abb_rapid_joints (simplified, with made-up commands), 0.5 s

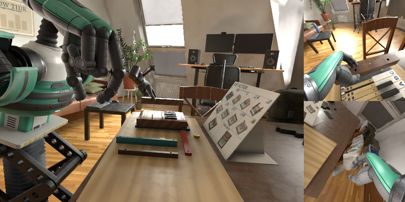R joints 140 97 -89 123 -90 90 -153, 421 -382 302, 1 0 -100, 100 -1 1, 21, tips 15 29 125, 24 65 126, 7 65 126, -10 40 66, -21 39 60. L joints 129 116 -115 133 33 -88 125, 407 535 127, 51 8 -85, 12 -99 -2, 24, tips 15 -27 124, 24 -66 125, 6 -65 125, -10 -43 56, -22 -42 51. Torso joints 162. Base. Camera 545 -659 352, -12 97 -20, 99 14 5
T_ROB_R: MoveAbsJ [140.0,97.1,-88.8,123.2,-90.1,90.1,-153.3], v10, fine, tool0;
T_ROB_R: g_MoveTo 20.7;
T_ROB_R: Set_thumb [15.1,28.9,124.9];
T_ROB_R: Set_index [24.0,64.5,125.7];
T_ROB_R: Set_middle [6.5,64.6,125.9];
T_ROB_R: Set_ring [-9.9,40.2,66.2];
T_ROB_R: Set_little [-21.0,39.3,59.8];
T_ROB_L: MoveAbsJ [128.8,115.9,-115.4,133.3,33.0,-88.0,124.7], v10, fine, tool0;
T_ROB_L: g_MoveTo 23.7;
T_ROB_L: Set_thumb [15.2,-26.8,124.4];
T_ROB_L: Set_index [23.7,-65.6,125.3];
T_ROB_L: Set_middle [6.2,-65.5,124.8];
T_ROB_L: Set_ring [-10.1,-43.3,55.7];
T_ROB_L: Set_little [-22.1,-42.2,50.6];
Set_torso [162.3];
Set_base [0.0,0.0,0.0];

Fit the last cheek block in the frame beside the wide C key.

T_ROB_R: g_MoveTo 20.9;
T_ROB_R: Set_index [24.0,64.9,125.6];
T_ROB_R: Set_ring [-9.9,40.3,65.5];
T_ROB_R: Set_little [-21.7,39.4,59.4];
T_ROB_L: MoveAbsJ [128.0,116.3,-116.3,133.8,31.7,-87.2,125.8], v20, fine, tool0;
T_ROB_L: g_MoveTo 8.7;
T_ROB_L: Set_thumb [20.0,-63.6,108.4];
T_ROB_L: Set_index [21.0,-47.8,118.5];
T_ROB_L: Set_middle [5.9,-48.4,117.7];
T_ROB_L: Set_ring [-10.3,-43.6,55.5];
T_ROB_L: Set_little [-21.7,-42.2,50.5];
